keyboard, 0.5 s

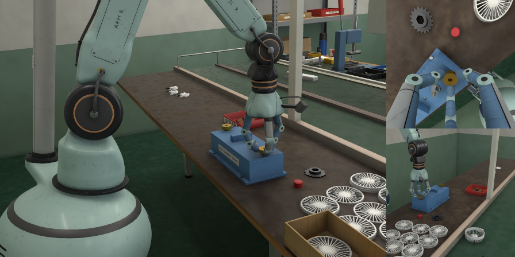R 156 377 895, 0 100 0, -84 0 -55, 25, tips 0 -21 146, 18 9 146, -18 10 146. Camera 466, -2 33 94, 100 7 0

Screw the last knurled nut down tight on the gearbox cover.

> q58 z6 thumb 0 -3 0 index 2 1 0 middle -2 1 0
